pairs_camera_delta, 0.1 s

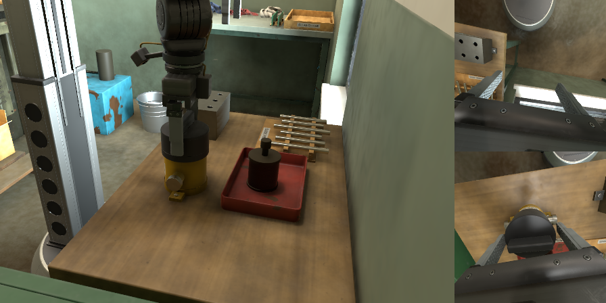R -77 -30 686, -4 89 46, 14 -45 88, 103. L 12 -389 1082, -4 88 47, 27 -44 85, 110. Camera 403, 4 -88 -47

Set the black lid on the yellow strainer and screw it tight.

R: position x=+0 y=-7 z=-4 | L: position x=+0 y=+0 z=+0
